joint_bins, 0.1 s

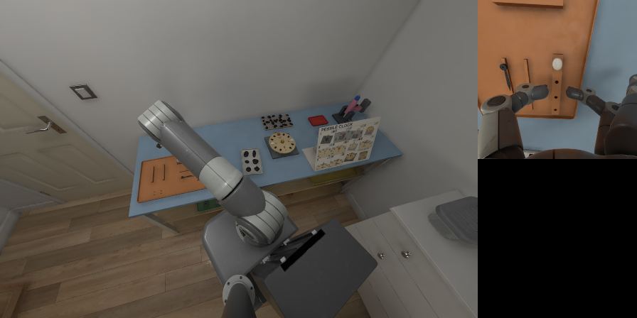R joints -19 63 -17 76 9 51 3, 703 97 74, -1 0 -100, 93 -36 -1, 29, tips 0 -27 158, 30 125 157, 0 25 160, -30 124 157. Torso joints 884. Base. Head -34 57. Camera -1 118 940, 46 -31 -83, -56 -83 0

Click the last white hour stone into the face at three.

126 132 128 123 128 130 131 48 128 128 128 128 128 128 128 128 128 128 128 128 128 128 128 128 128 128
